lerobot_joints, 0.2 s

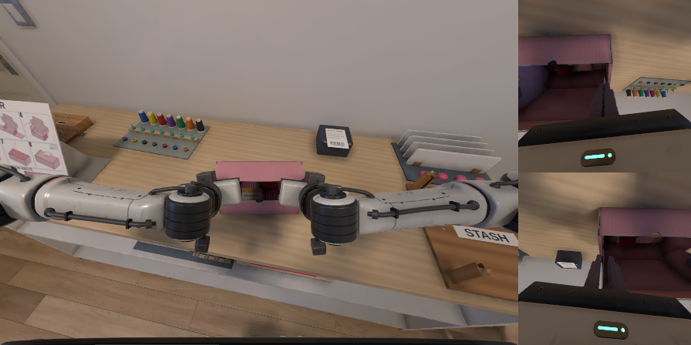R joints 69 36 -93 132 17 -96 101, 476 -108 128, 77 -1 -64, 9 99 9, 16. L joints 71 35 -96 130 18 -94 103, 482 105 124, 76 1 -65, -8 99 -8, 2. Torso joints 373. Base. Head 0 49. Camera 148 0 539, 66 0 -75, 0 -100 0
{"right_j1.pos": 68.8, "right_j2.pos": 35.7, "right_j3.pos": -92.9, "right_j4.pos": 132.0, "right_j5.pos": 17.2, "right_j6.pos": -96.0, "right_j7.pos": 101.2, "right_grip.pos": 12, "left_j1.pos": 71.4, "left_j2.pos": 34.9, "left_j3.pos": -95.7, "left_j4.pos": 130.4, "left_j5.pos": 18.4, "left_j6.pos": -94.2, "left_j7.pos": 102.8, "left_grip.pos": 1, "t1.pos": 372.7, "forward.pos": 0.0, "left.pos": 0.0, "turn_left.pos": 0.0, "pan.pos": 0.0, "tilt.pos": 48.8}

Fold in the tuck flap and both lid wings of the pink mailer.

{"right_j1.pos": 70.6, "right_j2.pos": 36.6, "right_j3.pos": -93.0, "right_j4.pos": 135.8, "right_j5.pos": 19.0, "right_j6.pos": -98.5, "right_j7.pos": 102.5, "right_grip.pos": 12, "left_j1.pos": 71.4, "left_j2.pos": 34.8, "left_j3.pos": -95.7, "left_j4.pos": 130.3, "left_j5.pos": 18.3, "left_j6.pos": -94.3, "left_j7.pos": 102.9, "left_grip.pos": 0, "t1.pos": 372.7, "forward.pos": 0.0, "left.pos": 0.0, "turn_left.pos": 0.0, "pan.pos": -0.1, "tilt.pos": 48.7}
